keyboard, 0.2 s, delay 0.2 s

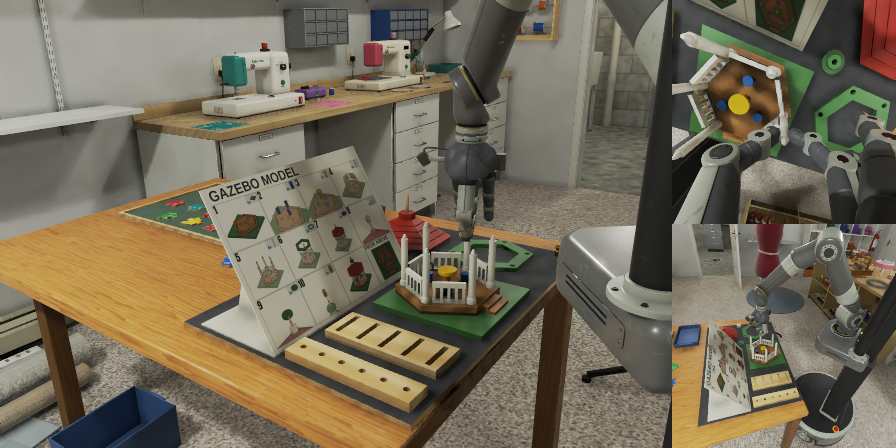R 249 391 1079, 0 100 1, 34 -1 94, 8, tips 0 -16 175, 30 95 176, 0 15 177, -30 99 175. Base. Camera 527, -1 33 94, 100 4 0

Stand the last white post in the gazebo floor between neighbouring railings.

> z16 thumb 0 -7 0 index 0 7 -4 middle 0 7 0 ring 0 6 -4
